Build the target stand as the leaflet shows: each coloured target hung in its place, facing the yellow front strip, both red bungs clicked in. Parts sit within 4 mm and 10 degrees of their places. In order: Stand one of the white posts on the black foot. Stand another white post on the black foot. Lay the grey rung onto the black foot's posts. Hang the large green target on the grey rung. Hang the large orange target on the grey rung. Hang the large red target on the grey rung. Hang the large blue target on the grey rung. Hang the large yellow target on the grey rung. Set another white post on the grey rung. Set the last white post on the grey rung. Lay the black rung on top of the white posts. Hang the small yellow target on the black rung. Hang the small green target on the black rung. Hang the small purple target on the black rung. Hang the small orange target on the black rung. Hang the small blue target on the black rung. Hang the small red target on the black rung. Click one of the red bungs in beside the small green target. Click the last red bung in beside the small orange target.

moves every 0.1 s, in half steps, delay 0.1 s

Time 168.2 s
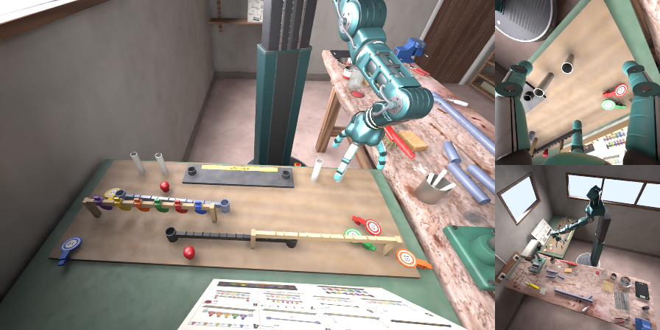C545 R582613374500600500529500404148t500416653i573542653m427542653e575530416

hold
R495504497498490500500t500506500i495497500m505497500
R487510493496474499500t500512500i490494500m510494500
R481514492494458501500t500511500i490494500m510494500
R478516489492448500500t500509500i491495500m509495500
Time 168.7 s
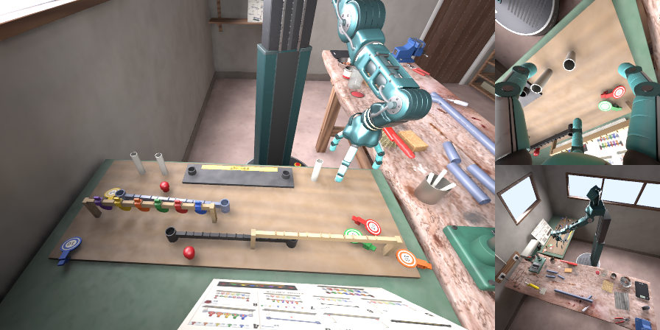C545 R580614373501600498541498409134t500425653i565538653m435538653e575531417

R475516492492444500500t500506500i491495500m509495500
R472512496491444502500t500505500i491495500m509495500
R473508502493444503500t500505500i491495500m509495500
R473506508495442503500t500507500i491495500m509495500
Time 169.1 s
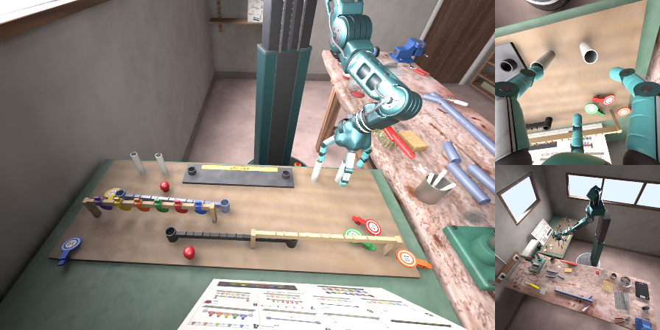C545 R575617371502600493575494434112t500433653i555531653m445531653e574540424

R472502514497442505500t500508500i491495500m509495500
R473498518497444505500t500508500i490494500m510494500
R476494523501444504500t500508500i490494500m510494500
R475490529505442505500t500508500i490494500m510494500
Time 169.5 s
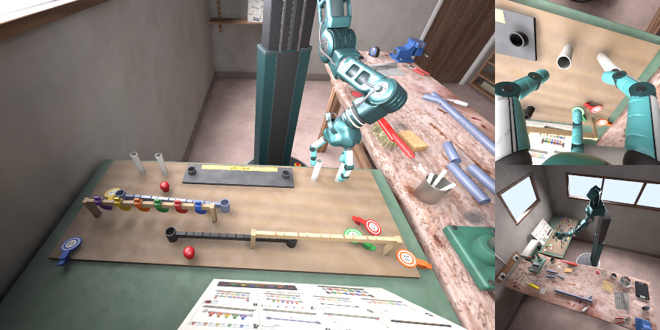C545 R569617374503600492596495472089t500442653i544525653m456525653e571551436

R476488531505446505500t500508500i490494500m510494500
R479488530507454506500t500509500i489494500m511494500
R484490525507466506500t500512500i489494500m511494500
R490494518505476503500t500512500i495497500m505497500
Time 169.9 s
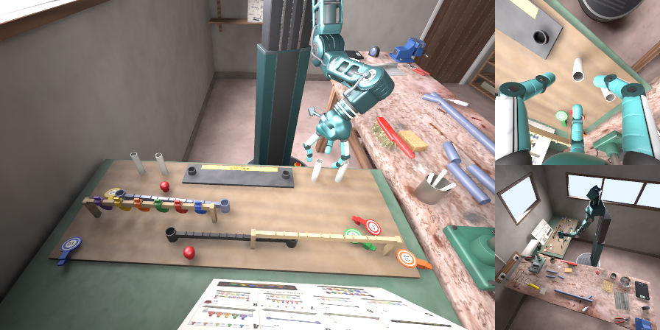C545 R564614380501600498600499509063t500453653i531518653m469518653e568558447

R493496513504482501500t500513500i496498500m504498500
R496498507502488500500t500502499i497498499m503498499
R499498504t500505498i491495497m509495497
R499498504500498500500t500504500i499500500m501500500
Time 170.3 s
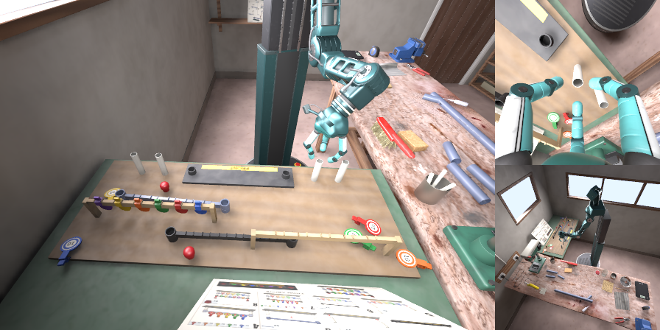C545 R563614383500600500598500521047t500464652i526515652m474515652e567560451

R500500502t500505500i496498499m504498499
Rt500509497i491495496m509495496
Rt500502500i503502500m497502500
Ri505503502m495503502
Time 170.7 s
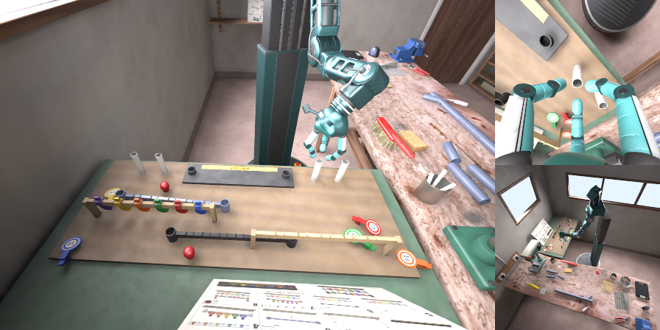C545 R562614383500600500598500521030t500473651i518510650m482510650e567560452

hold
R500514500
R500538500
R500548500
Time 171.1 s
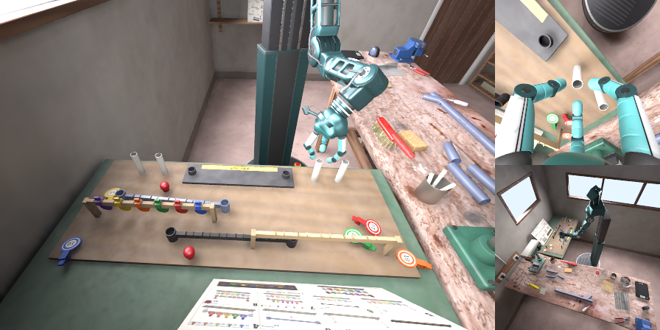C545 R562616383500600500598500521042t500471652i525514653m475514653e567560452

R500546500
R500536498
R502526500
R502514500
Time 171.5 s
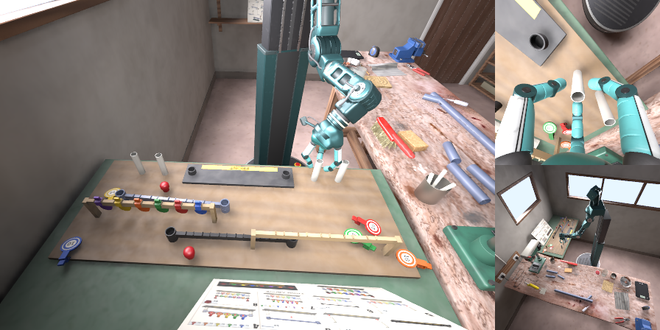C545 R562625383500600500598500521042t500471652i525514653m475514653e567560451

hold
hold
Ri499499500m501499500
Rt500506500i494497500m506497500
Rt500511500i489494500m511494500
